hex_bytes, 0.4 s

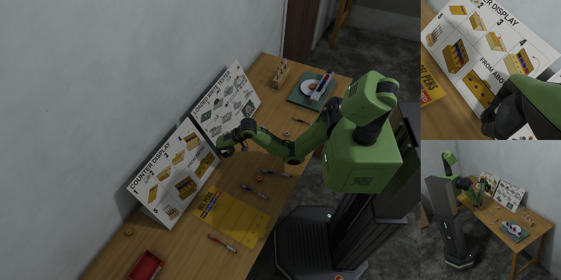R -64 1167 775, 0 100 0, -98 -1 21, 11, tips 15 29 124, 15 66 125, 7 45 63, -10 42 56. Base. Camera 1294, -9 80 59, 99 11 0

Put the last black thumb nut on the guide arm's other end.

8008008008007F6807FFF800800800800800800800800800800800800800800587
